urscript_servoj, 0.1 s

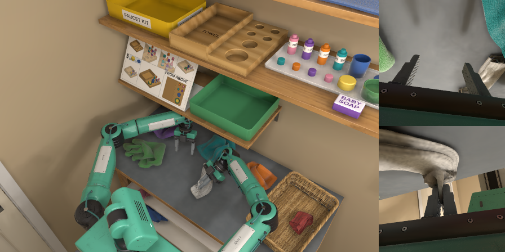R joints 92 9 -103 65 -31 91 -104, 543 70 51, -73 33 -60, -41 -91 0, 6. L joints 98 37 -98 72 -68 99 -124, 660 261 69, -28 -12 -95, 35 -94 1, 76. Torso joints 492. Base. Camera -155 -465 1362, 54 45 -71, 61 -79 -4
servoj([1.6095, 0.1513, -1.7919, 1.1423, -0.5434, 1.5910, -1.8198]) # right
rq_move(241) # right
servoj([1.7051, 0.6520, -1.7033, 1.2595, -1.1931, 1.7214, -2.1638]) # left
rq_move(80) # left
set_torso([0.492])
set_base([0.000, 0.000, 0.0000])

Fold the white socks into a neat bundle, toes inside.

servoj([1.6002, 0.1510, -1.7932, 1.1401, -0.5502, 1.5887, -1.8239]) # right
rq_move(206) # right
set_base([0.000, 0.000, 0.0005])
